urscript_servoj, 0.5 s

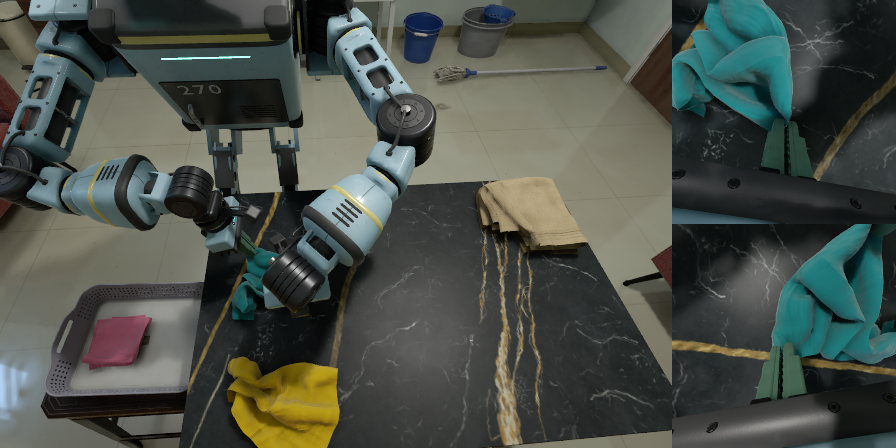R joints 98 17 -84 103 -108 75 -5, 431 50 805, -1 32 -95, 100 0 -1, 2. L joints 115 24 -102 70 -75 87 -129, 549 158 805, -30 -3 -95, -12 99 1, 2. Torso joints 378. Base. Camera 849 206 1471, -58 5 -81, 7 100 1
servoj([1.7072, 0.2942, -1.4747, 1.8013, -1.8847, 1.3097, -0.0951]) # right
rq_move(251) # right
servoj([2.0025, 0.4132, -1.7811, 1.2151, -1.3106, 1.5165, -2.2514]) # left
rq_move(249) # left
set_torso([0.378])
set_base([0.000, 0.000, 0.0000])

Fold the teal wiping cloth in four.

servoj([1.7840, 0.3393, -1.4084, 1.8750, -1.7885, 1.3998, -0.0680]) # right
rq_move(252) # right
servoj([2.0810, 0.5061, -1.7393, 1.3526, -1.2598, 1.5259, -1.9605]) # left
rq_move(255) # left
